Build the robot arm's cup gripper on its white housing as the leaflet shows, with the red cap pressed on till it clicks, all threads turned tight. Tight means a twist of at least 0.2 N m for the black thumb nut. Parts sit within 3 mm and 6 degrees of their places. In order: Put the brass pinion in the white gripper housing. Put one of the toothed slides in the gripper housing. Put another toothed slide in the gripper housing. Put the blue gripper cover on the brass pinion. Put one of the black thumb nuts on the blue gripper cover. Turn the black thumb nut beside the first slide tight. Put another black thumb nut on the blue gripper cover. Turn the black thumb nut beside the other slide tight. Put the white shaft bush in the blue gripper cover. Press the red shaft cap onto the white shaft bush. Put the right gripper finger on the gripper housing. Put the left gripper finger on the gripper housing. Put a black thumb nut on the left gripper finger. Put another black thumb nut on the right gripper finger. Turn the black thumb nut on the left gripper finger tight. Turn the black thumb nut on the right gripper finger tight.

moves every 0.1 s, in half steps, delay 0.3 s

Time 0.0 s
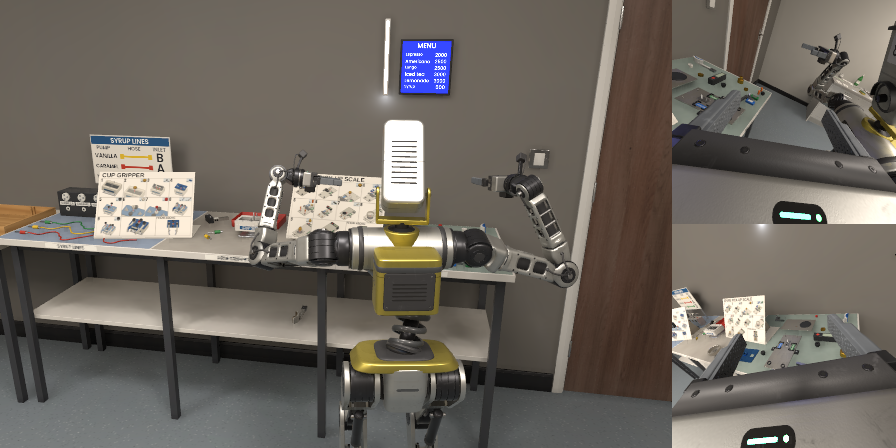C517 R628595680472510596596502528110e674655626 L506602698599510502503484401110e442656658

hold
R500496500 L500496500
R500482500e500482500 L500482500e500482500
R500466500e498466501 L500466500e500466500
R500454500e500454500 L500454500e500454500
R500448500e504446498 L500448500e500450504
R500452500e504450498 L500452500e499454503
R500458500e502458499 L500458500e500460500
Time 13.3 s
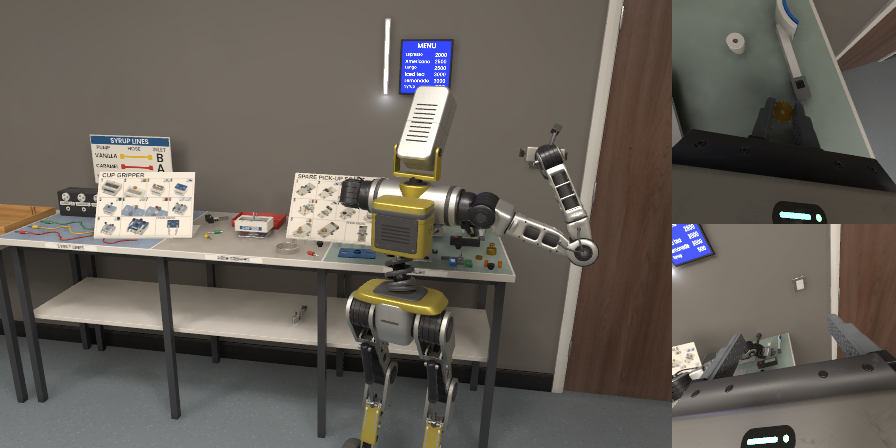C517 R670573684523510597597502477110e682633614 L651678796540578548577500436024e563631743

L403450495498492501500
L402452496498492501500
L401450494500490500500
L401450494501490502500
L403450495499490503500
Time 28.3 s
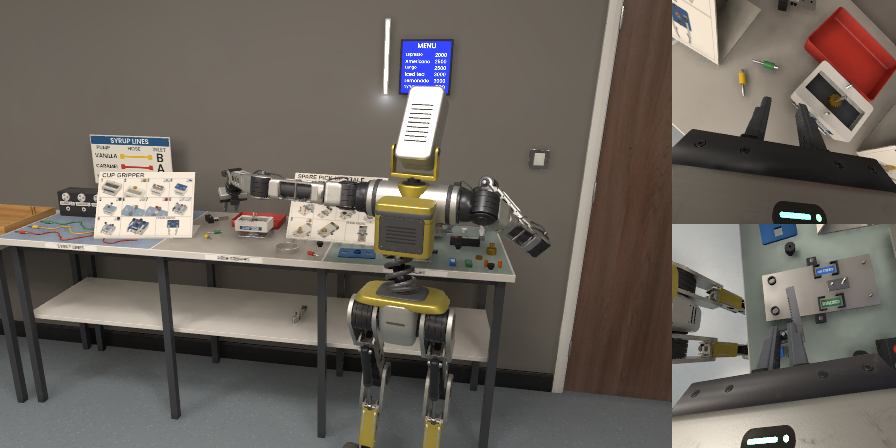C517 R608653736437578505508500600011e672648680 L387652783475578558591499541034e437605689

L499500498 B498500573
R498498501 B499500576
B499500579
L499500498 B498499581
L499500498 B498499583
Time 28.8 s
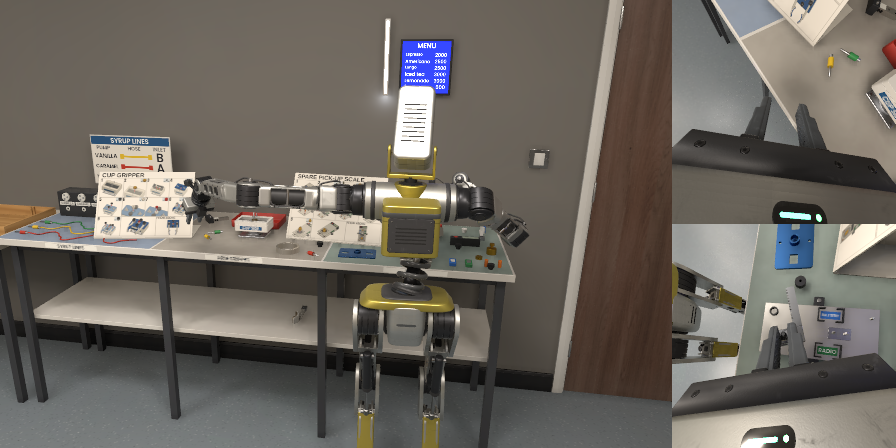C517 R585653745438578489484500599011e661648705 L359652735462578550579499562034e431605657

B498500584
B499500584
B498500584
B498500583
B498500582
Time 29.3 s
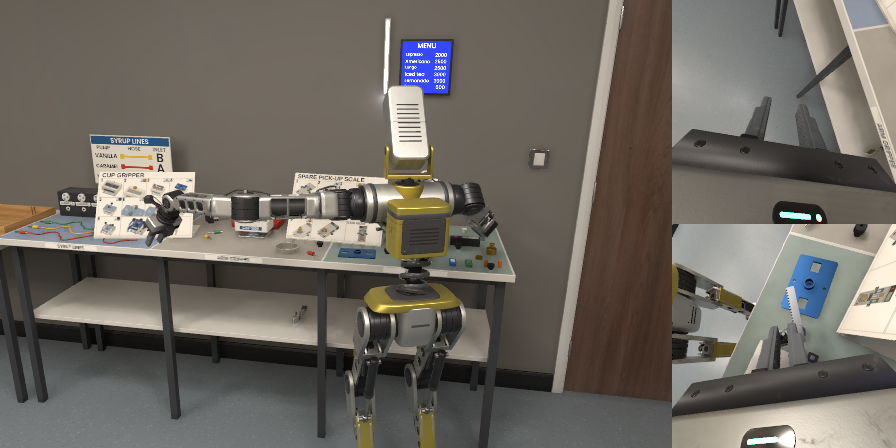C517 R556653747444578471455500589011e640648733 L344652669448578536556499583034e436605617

B499500580
B499500577
B498500573
B498500569
B499500565
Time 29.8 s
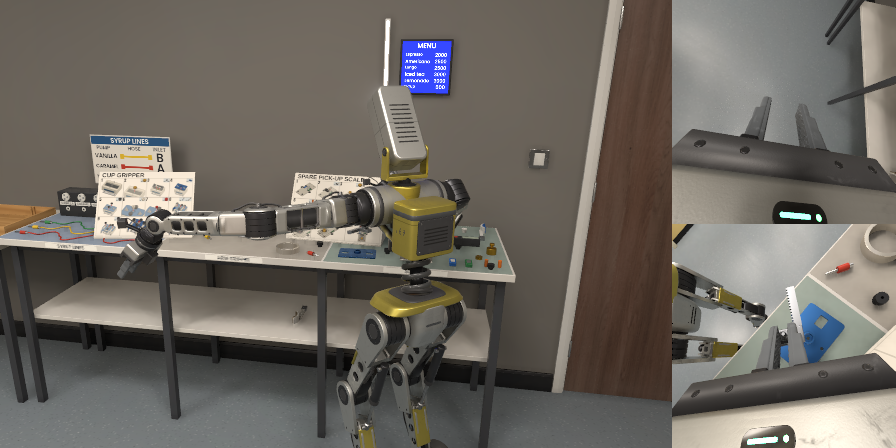C517 R526653740456578455429500571011e611648753 L348652601440578518528499596034e453605579

B499500560
R501500502 L499500503 B499500555
B499500549
B499500543
L498500501 B499500536
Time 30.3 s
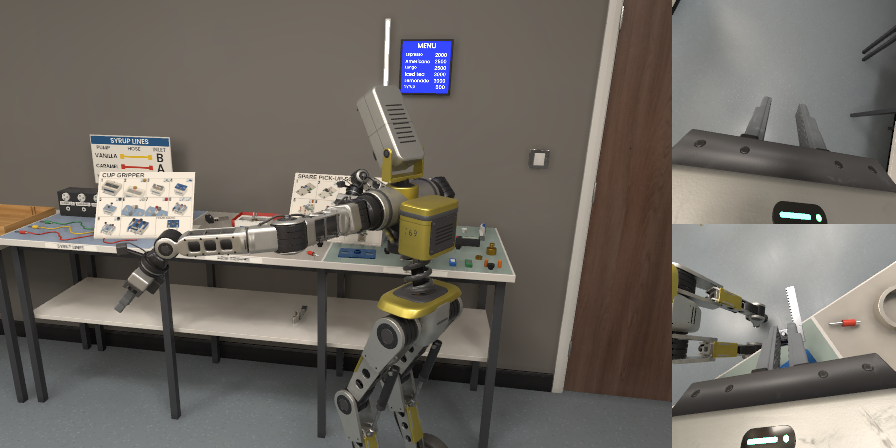C517 R505653728469578446414500551011e583648761 L368652548437578502503499600034e474605554

L498500501 B499500530
B499500523
R501498502 L501500502 B500500516
R503498501 L499500503 B500500508
B505500507
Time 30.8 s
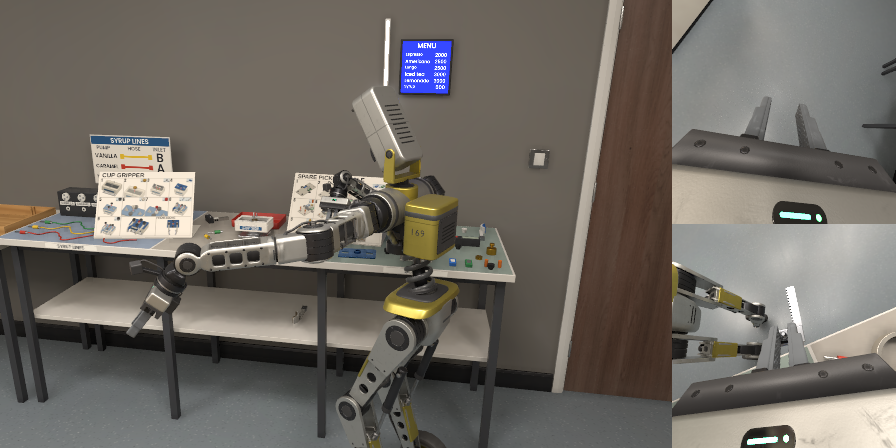C517 R494653718477578441407500537011e566648763 L386652520438578493487499599034e490605541

B517500517
B532501533
L497504499 B542501544
R496500500 B541501543
B529501531
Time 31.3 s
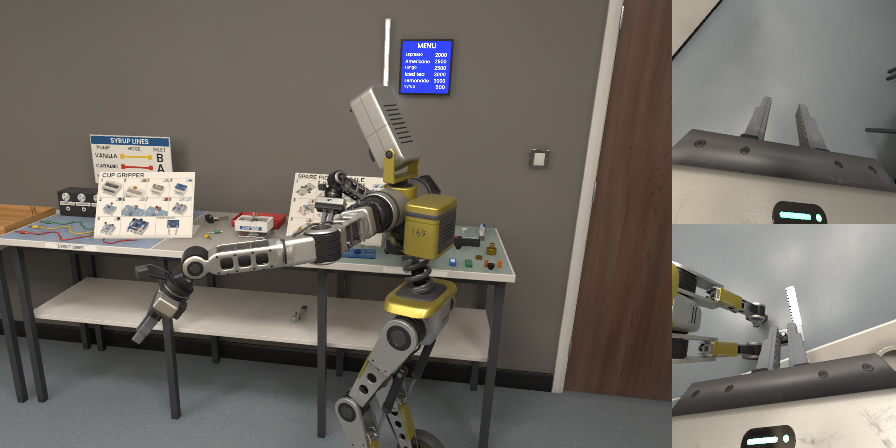C517 R489653716480578440405500532011e559648765 L391652513438578490482499598034e493605539

hold
L503498501
L503496501
R501500502
hold
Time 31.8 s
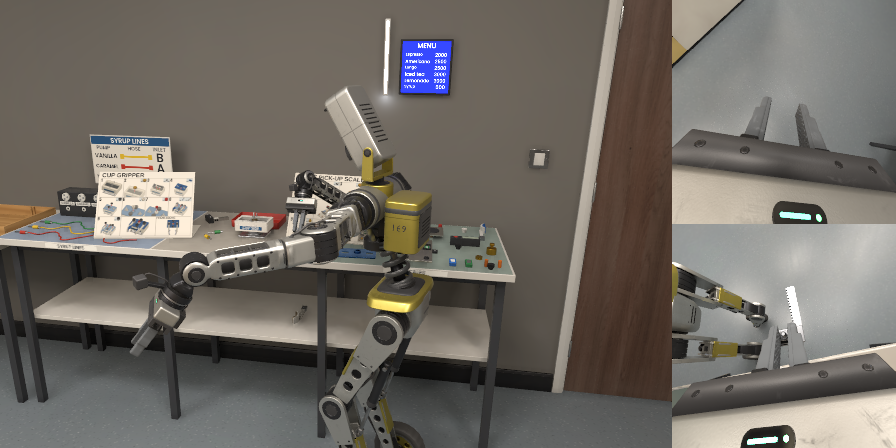C517 R465654715488578438402501520011e529648772 L393653501440578482470499596034e492605540

hold
R498498505500502500500
R486496530500508500500
R471494559499518498500
R462492580499528498500
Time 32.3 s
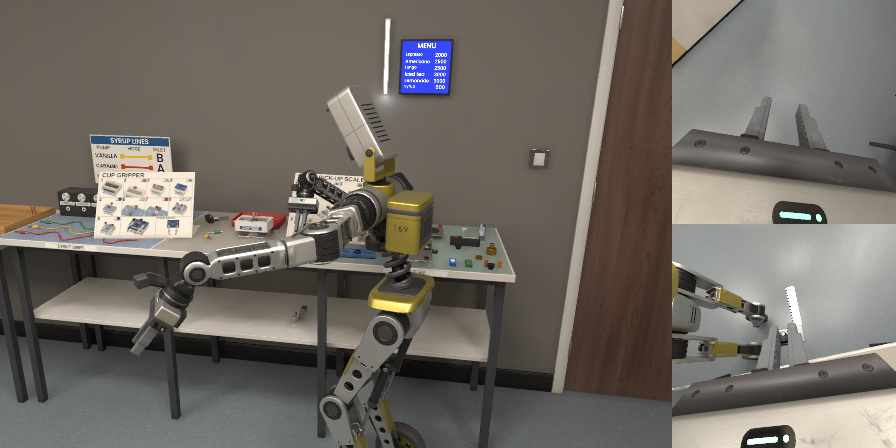C517 R467653715487578438402500520011e531648772 L393652501440578482471499596034e493605540

R455490590499536498500
R454490595498544496500
R453490598496548497500
R453490598496550497500
R453492598498552496500
